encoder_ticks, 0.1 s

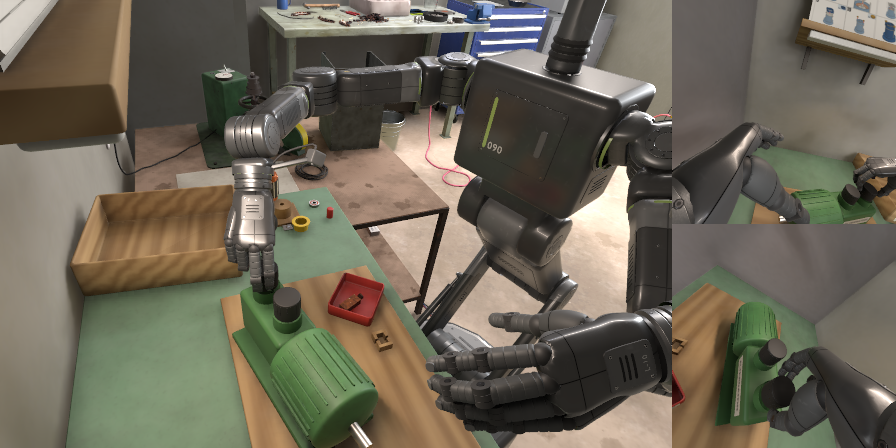R joints 86 29 -81 69 96 -60 -20, 603 -89 182, 0 0 -100, 54 84 0, 48, tips 15 15 124, 24 78 125, 6 78 125, -10 40 66, -21 40 59. L joints 48 29 8 95 65 -84 33, 566 267 349, 20 -79 -58, -97 -11 -20, 96, tips 15 12 123, 21 -106 124, 4 -106 125, -13 -107 122, -28 -104 102. Torso joints 318. Base. Camera 831 371 670, -51 -62 -60, -80 60 6
3031,2374,1129,2833,3136,1367,1815,48,15,15,124,24,78,125,6,78,125,-10,40,66,-21,40,59,2590,2379,2140,3134,2789,1093,2424,96,15,12,123,21,-106,124,4,-106,125,-13,-107,122,-28,-104,102,318,0,0,2048

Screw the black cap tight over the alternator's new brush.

3016,2291,1196,2641,3263,1208,1431,45,15,17,124,24,76,125,6,76,125,-10,41,66,-21,39,60,2590,2379,2141,3134,2790,1093,2424,96,15,12,123,21,-106,124,4,-106,125,-13,-107,122,-28,-104,102,318,0,0,2048
